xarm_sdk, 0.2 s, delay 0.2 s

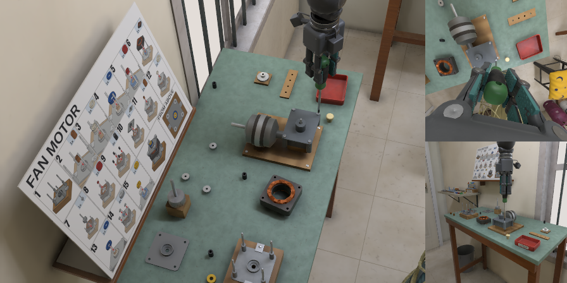R 618 -164 251, -1 0 -100, -57 -82 0, 31. Camera 446 786 1278, 27 -53 -80, -93 -34 -9
arm.set_servo_cartesian([618.4, -164.1, 250.7, 179.8, 0.4, -35.0])
arm.set_gripper_position(232)

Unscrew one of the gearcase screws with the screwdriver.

arm.set_servo_cartesian([616.7, -165.1, 251.2, 179.8, 0.1, -82.6])
arm.set_gripper_position(150)
